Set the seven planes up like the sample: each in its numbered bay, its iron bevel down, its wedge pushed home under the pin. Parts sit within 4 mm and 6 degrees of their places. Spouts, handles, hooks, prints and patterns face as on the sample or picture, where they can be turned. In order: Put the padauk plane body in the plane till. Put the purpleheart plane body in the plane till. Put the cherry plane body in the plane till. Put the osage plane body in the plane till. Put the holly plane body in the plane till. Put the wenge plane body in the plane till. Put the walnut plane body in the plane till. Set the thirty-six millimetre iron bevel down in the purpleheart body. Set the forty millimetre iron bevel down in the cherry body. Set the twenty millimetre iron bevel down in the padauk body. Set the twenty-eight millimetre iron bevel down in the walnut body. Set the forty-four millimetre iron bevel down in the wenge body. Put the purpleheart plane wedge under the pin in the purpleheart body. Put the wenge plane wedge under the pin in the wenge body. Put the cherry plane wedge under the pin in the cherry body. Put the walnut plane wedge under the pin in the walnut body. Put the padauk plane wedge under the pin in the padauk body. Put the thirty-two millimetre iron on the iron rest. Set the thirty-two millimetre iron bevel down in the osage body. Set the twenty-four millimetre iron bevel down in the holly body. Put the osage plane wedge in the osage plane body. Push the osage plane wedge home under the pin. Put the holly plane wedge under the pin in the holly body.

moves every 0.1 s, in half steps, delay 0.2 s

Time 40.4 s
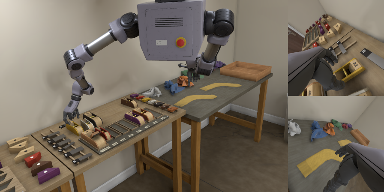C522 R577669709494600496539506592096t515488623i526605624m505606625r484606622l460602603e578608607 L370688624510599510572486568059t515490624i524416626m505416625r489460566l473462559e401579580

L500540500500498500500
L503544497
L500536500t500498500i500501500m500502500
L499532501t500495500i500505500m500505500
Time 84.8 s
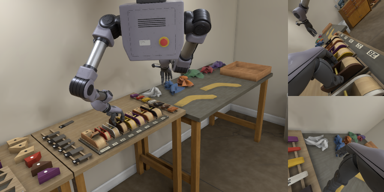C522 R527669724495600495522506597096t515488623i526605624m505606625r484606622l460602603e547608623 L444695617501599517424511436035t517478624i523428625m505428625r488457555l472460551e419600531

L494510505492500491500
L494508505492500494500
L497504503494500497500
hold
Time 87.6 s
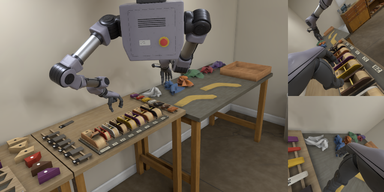C522 R527669724495600495522506597096t515488623i526605624m505606625r484606622l460602603e547608623 L444669617507599510425512435047t515484625i523422625m505422625r489460566l473462560e399583531

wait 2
B497500498
B487503494
B474507488
B461510481
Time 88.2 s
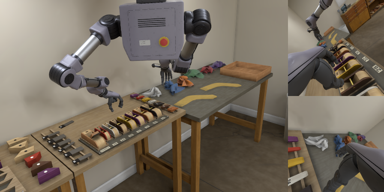C522 R527669723495600495522506597096t515488623i526605624m505606625r484606622l460602603e547608623 L444669617507599511425512435047t515484625i523422625m505423625r489460566l473462560e399583531

B451513476
B445515473
B441516472
B442516472
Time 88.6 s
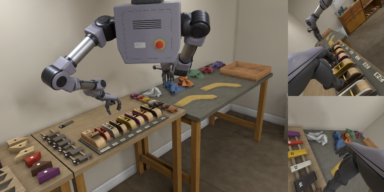C522 R530669707495600495527506596096t515488623i526605624m505606625r484606622l460602603e544608606 L441669606508599510422512439047t515484625i523422625m505423625r489460566l473462560e392583522

B447514474
B456512478
B466509483
B478506489
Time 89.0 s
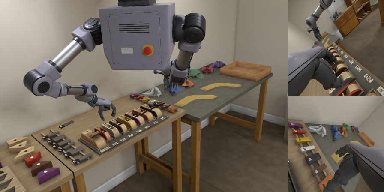C522 R531669680494600495535506593096t515488623i526605624m505606625r484606622l460602603e537608579 L434669587508599509417512446047t515484625i523422625m505423625r489460566l473462560e378583508

B491502496
hold
hold
hold
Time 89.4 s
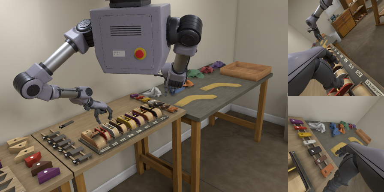C522 R531669669494600496539506592096t515488623i526605624m505606625r484606622l460602603e533608567 L430669579509599509415512449047t515484625i523422625m505423625r489460566l473462560e372583502

hold
hold
L497500497500504503500t500499500i500501500
L493502495500510506500t500495500i500502500m500502500
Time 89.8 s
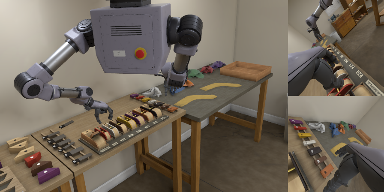C522 R531669670494600496538506592096t515488623i526605624m505606625r484606622l460602603e533608568 L431669580509599509415512449047t515484625i523422625m505423625r489460566l473462560e372583503

L486504494498520510500t500499500i500501500m500501500
L481506491497526514500
L476508489498530515500
L474510489496532517500
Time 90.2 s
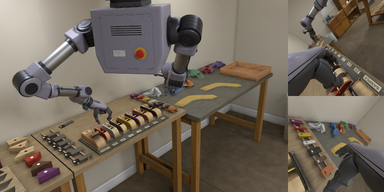C522 R531669670494600496538506592096t515488623i526605624m505606625r484606622l460602603e533608568 L428670578503600507408505460044t515482625i523423625m505424625r489460566l473462560e368581507

L469512490496532517500
L465512491496534517500
L461514493495534515500
L458514495495534515500
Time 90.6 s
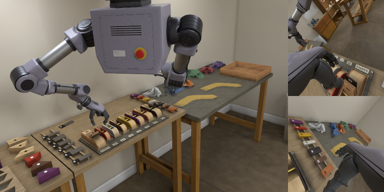C522 R531669670494600496538506592096t515488623i526605624m505606625r484606622l460602603e533608568 L421672576492599506402493484045t515483625i523423625m505424625r489460566l473462560e362579515

L455516495496534517500
L451518496496532517500
L445520499495532515500
L439522502494534514500
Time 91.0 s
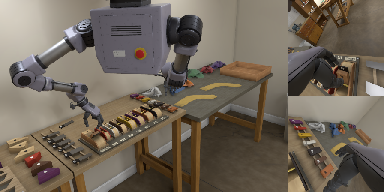C522 R531669670494600496538506592096t515488623i526605624m505606625r484606622l460602603e533608568 L410676575481598507402480510045t515483625i523423625m505424625r489460566l473462560e358576523

L433524504492534515500
L426526505492534515500
L419528506492534512500
L411530506490534509500
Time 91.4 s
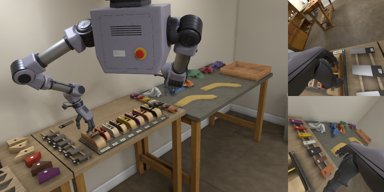C522 R531669670494600496538506592096t515488623i526605624m505606625r484606622l460602603e533608568 L397680576473596508410472533045t515483625i523423625m505424625r489460566l473462560e357576528

L405534506487532507500
L402536503486532502500
L404538496486530494500
L406536492485530487500
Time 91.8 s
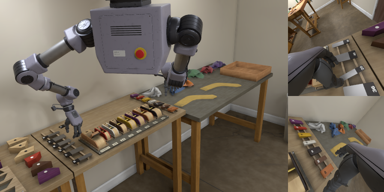C522 R531669670494600496538506592096t515488623i526605624m505606625r484606622l460602603e533608568 L377687577470595507422471556045t515483625i523423625m505424625r489460566l473462560e357578534

L417526489487528480500
L434516490488524475500
L445504493491522476500
L458494498495520477500
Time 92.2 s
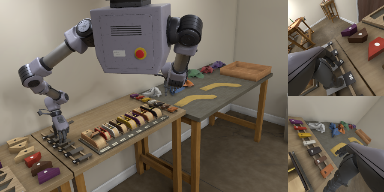C522 R531669670494600496538506592096t515488623i526605624m505606625r484606622l460602603e533608568 L358694575483599502434487574045t515483625i523423625m505424625r489460566l473462560e359584539

L470488503498516483500
L481488503499510490500
L491494502499504496500
hold
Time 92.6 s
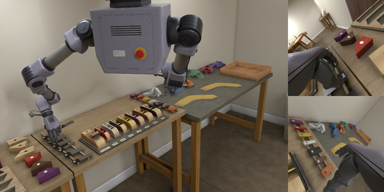C522 R531669670494600496538506592096t515488623i526605624m505606625r484606622l460602603e533608568 L351693575499600500443499582045t515483625i523423625m505424625r489460566l473462560e361587545

L501500501500500500500
hold
L500504500
L500522500
L500540500
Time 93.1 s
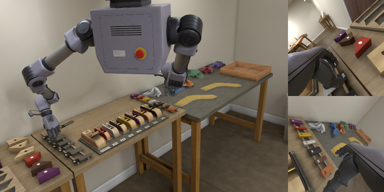C522 R531669670494600496538506592096t515488623i526605624m505606625r484606622l460602603e533608568 L350692575500600500444500583045t515483625i523423625m505424625r489460566l473462560e360587546

L503542500
L500536500
L497532500
L499528499t500498500i500502500m500502500
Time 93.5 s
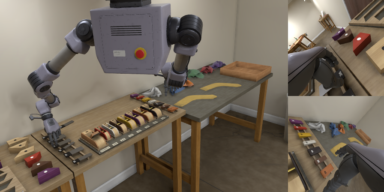C522 R531669670494600496538506592096t515488623i526605624m505606625r484606622l460602603e533608568 L350700575501600500444500583045t515483625i523423625m505424625r489460566l473462560e368597548

L501516499t500495500i500505500m500505500
hold
Lt500495500i500505500m500505500
Lt500495499m500502499
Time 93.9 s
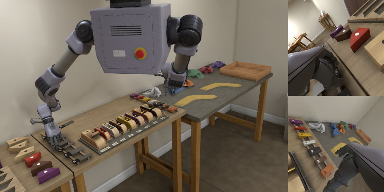C522 R531669670494600496538506592096t515488623i526605624m505606625r484606622l460602603e533608568 L350705575500600500444500583039t515480625i523426625m505427625r489460566l473462560e372601550

L501500501t502480495i499510498m500509497r500500498l500500498
L500500500t503470490i499514496m500514495r500500497
L493500495t502474491l500500497
L485500489t501480494i500505499m500515496r500500497
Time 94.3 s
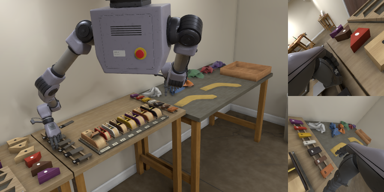C522 R531669670494600496538506592096t515488623i526605624m505606625r484606622l460602603e533608568 L350705575500600500444500583030t515475624i522431625m505429625r489460565l473462559e372601550

L484500488t500486496i500499501m500513496r500500497l500500498
L486500488t500491498i500496501m500511497l500500498
L491500490t499495499i501495501m500510497r500500497l500500498
L493500493t499498500i501495501m500508498l500500498
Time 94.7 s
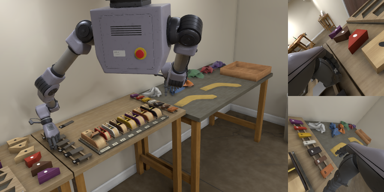C522 R531669670494600496538506592096t515488623i526605624m505606625r484606622l460602603e533608568 L348705573500600500444500583024t516471623i522438624m505427626r489460561l473462556e371601550

Lt499499500i501496501m500507498r500499498l500499498
Lt499498500i500498501m500504499
L500500500500498500500t500498500i500501500m500501500r500500501l500500501
L500500500500494500500t500498499i500502499m500499500
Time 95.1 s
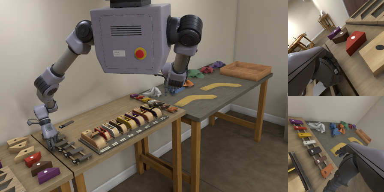C522 R531669670494600496538506592096t515488623i526605624m505606625r484606622l460602603e533608568 L347705572500600500444500583029t515475624i522433625m505428626r489460558l473462554e371600550

L499500499500492500500t501499499i500501499m500498500
L500500497500492500500
L500500497500492500500t500501500i500499500m500499500
L499500499500492500500t500503500i500497500m500497500
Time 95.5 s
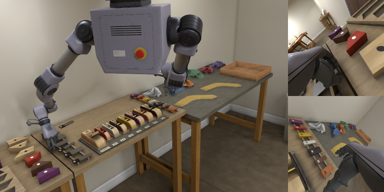C522 R531669670494600496538506592096t515488623i526605624m505606625r484606622l460602603e533608568 L346705571500600500440500580030t515475624i522433624m505426626r489460559l473462554e371600550

L501500501500494500500t500508501i501492501m500494500r500500502l500500502
L503500503500496500500t500509501i501491501m500494500r500500504l500501503
L508500506t500506500i501493500m500497499r500500505l500501504
L512500510t500503500i500496500m500500499r500500504l500500503
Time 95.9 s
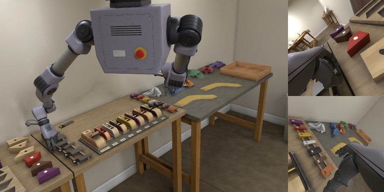C522 R531669670494600496538506592096t515488623i526605624m505606625r484606622l460602603e533608568 L346705571500600500437500577037t515478624i523430625m505423626r489460560l473462555e371600550

L515500513m500502500r500500503
L514500515
L508500509
hold
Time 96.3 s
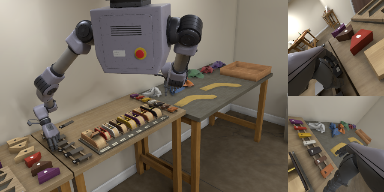C522 R531669670494600496538506592096t515488623i526605624m505606625r484606622l460602603e533608568 L349705574500600500436500577048t515485625i523422625m505421625r489460565l473462559e371600550

hold
Lt500498500i500501500m500502500
Lt500494500i500504500m500505500
Li500504500m500505500
Lt500495500i500504500m500505500
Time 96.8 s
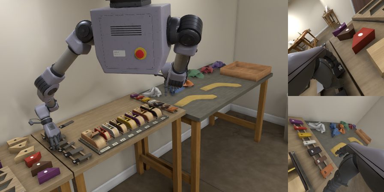C522 R531669670494600496538506592096t515488623i526605624m505606625r484606622l460602603e533608568 L350705574500600500436500577046t515484625i523423625m505423625r489460566l473462559e371600551

Lt500496500i500504500m500505500
Lt500496500i500504500m500505500
Lt500495500i500504500m500506500
Lt500498499i500500501m500501499
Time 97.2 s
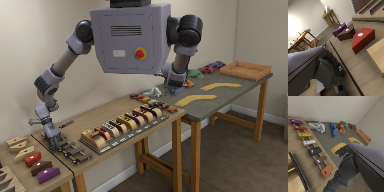C522 R531669670494600496538506592096t515488623i526605624m505606625r484606622l460602603e533608568 L350705574500600500436500577036t515478625i523427625m505429626r489460566l473462559e371600550

Lt502478494i499509498m500510496r500500499l500500499
Lt504459483i498519494m500519491r500500497l500500497
Lt507449472i498527489m500526487
Lt507450473i498526490r500500497l500500498
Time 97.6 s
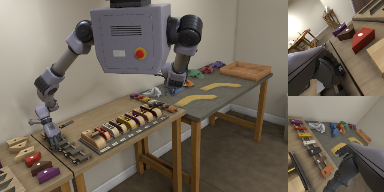C522 R531669670494600496538506592096t515488623i526605624m505606625r484606622l460602603e533608568 L350705574500600500436500577031t515476624i523429626m505431625r489460565l473462559e371600550

Lt508450473i498527490m500527487r500500497l500500498
Ll500500498
Lt508450472r500500497l500500498
L500496500
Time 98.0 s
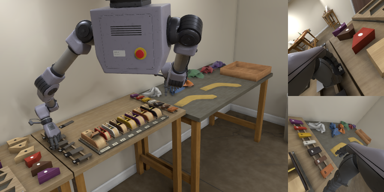C522 R531669670494600496538506592096t515488623i526605624m505606625r484606622l460602603e533608568 L350705574500600500436500577029t514475624i523430625m505431625r489460561l473462555e371600551

L500478500r500499497l500499498
L504458504
L525442512
L554436521r500499499l500499498
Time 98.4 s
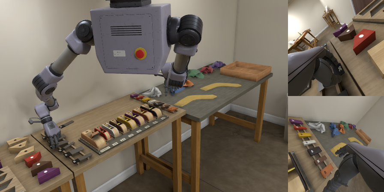C522 R531669670494600496538506592096t515488623i526605624m505606625r484606622l460602603e533608568 L350701574500600500436500577029t513474624i523430625m505430625r488459558l473462553e369598549

L578442529500498500500
L591454534499492501500
L595466535495482507500t510450472m500528486r500499499l500499500
L595472538494472511500
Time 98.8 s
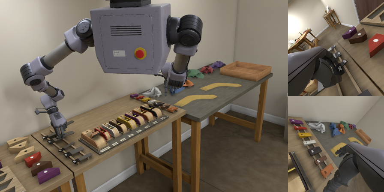C522 R531669670494600496538506592096t515488623i526605624m505606625r484606622l460602603e533608568 L365688580498600499434499575029t513474624i523430625m505430625r488458557l472461551e358583545

L594476541492468512500
L593480539491468514500
L595484538491468514500
L595484538490466512500
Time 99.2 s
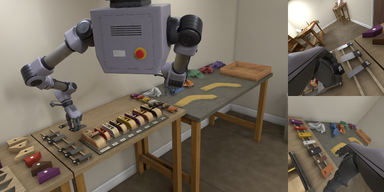C522 R531669670494600496538506592096t515488623i526605624m505606625r484606622l460602603e533608568 L386683588489599492420496559029t514474624i523430625m505431625r488457556l472460551e361588545

L590486539488468511500
L592488541487468512500
L593488539485468511500
L593488539487466509500
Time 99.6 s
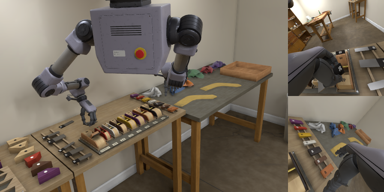C522 R531669670494600496538506592096t515488623i526605624m505606625r484606622l460602603e533608568 L406679596483596479408492538029t514474624i523430625m505431625r488457556l472460551e375604546

L590490539487468509500
L592492538486468508500
L594492541484468506500
L592494541484468506500
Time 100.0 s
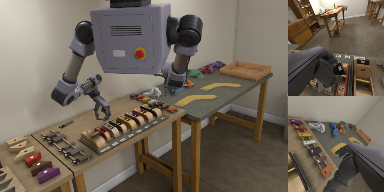C522 R531669670494600496538506592096t515488623i526605624m505606625r484606622l460602603e533608568 L427677604483592464402488516029t514474624i523430625m505431625r488457556l472460551e395618551

L590494539484468506500
L590494539484468504500
L590496539484468504500
L589498541483468502500
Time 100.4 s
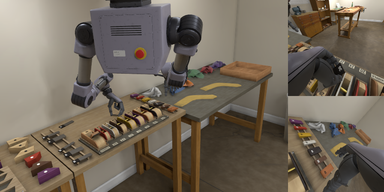C522 R531669670494600496538506592096t515488623i526605624m505606625r484606622l460602603e533608568 L445676611488586451401485496029t514474624i523430625m505431625r488457556l472460551e410623557

L590498539484468501500
L587498539484468501500
L587500539483468499500
L583500538485470498500
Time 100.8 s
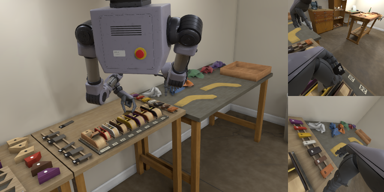C522 R531669670494600496538506592096t515488623i526605624m505606625r484606622l460602603e533608568 L465675619501579439405481474029t514474624i523430625m505431625r488457556l472460551e427625565

L563502527490476498500
L542504519493484498500
L521502511
hold
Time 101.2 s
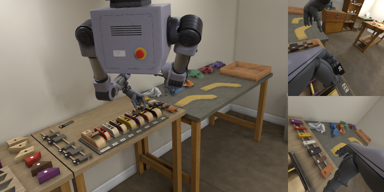C522 R531669670494600496538506592096t515488623i526605624m505606625r484606622l460602603e533608568 L482675626515572432412478458029t514474624i523430625m505431625r488457556l472460551e438623572

hold
hold
hold
L500500500500498500500
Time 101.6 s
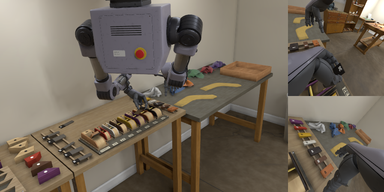C522 R531669670494600496538506592096t515488623i526605624m505606625r484606622l460602603e533608568 L483675627516571431413478457029t514474624i523430625m505431625r488457556l472460551e440622573

L497508503
L493520507499500501500
L494520511
L502510511501500501500
L501506507506494497500
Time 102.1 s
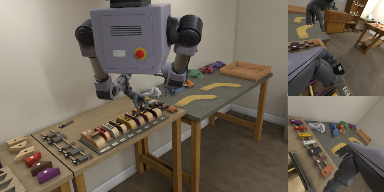C522 R531669670494600496538506592096t515488623i526605624m505606625r484606622l460602603e533608568 L482678627516571431413477456029t514474624i523430625m505431625r488457556l472460551e439622574

L494510503512484489500
L484518501516476482500
L480526505519472480500
L477532510518474481500
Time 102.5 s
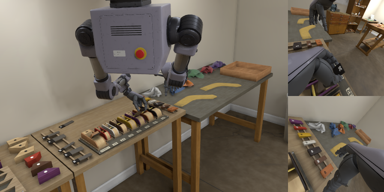C522 R531669670494600496538506592096t515488623i526605624m505606625r484606622l460602603e533608568 L482681629525573437416484449029t515475624i523430625m505431625r488457556l472460551e434623570

L475534514513480488500
L478532515509488492500
L485522511t510450472i498528490m500527487
L491512508
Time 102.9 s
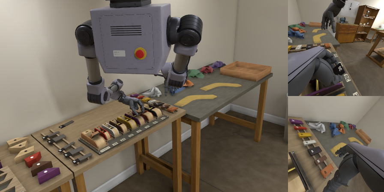C522 R531669670494600496538506592096t515488623i526605624m505606625r484606622l460602603e533608568 L478688632543576451424500434029t514474624i523430625m505431625r488457556l472460551e427624567

hold
hold
hold
Lt504472490i499515496m500515495
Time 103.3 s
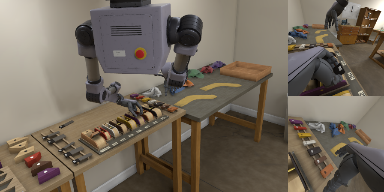C522 R531669670494600496538506592096t515488623i526605624m505606625r484606622l460602603e533608568 L477690634544576452425502434029t516474624i523430625m505431625r488457556l472460551e426624569

Lt500501500i500501500m500501500
Li500499500m500499500
hold
L500500500t501499500i500499500
Lt501500500i500499500m500499500
Lt501503500i500495500m500496500
